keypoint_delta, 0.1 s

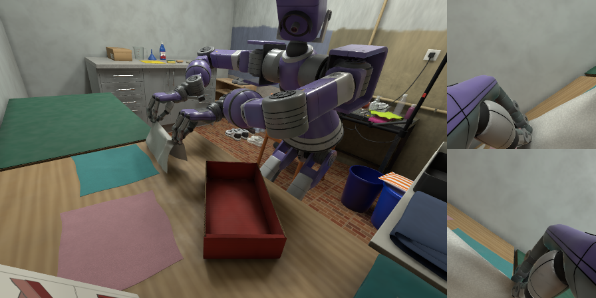R -244 292 763, -40 87 -30, -69 -50 -52, 0, tips 13 38 124, 20 49 125, 4 51 126, -12 47 122. L -126 290 603, -47 81 -35, 64 59 49, 0, tips 16 -43 124, 22 -51 125, 4 -52 126, -13 -47 122. Base. Camera 406, 4 46 89, 100 -8 0

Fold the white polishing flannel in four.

R507510506501500500501500500t504517494i499489495m501494497r500500500 L508510505501500501501500501t501484494i499509496m501507497r500499500 B500500500
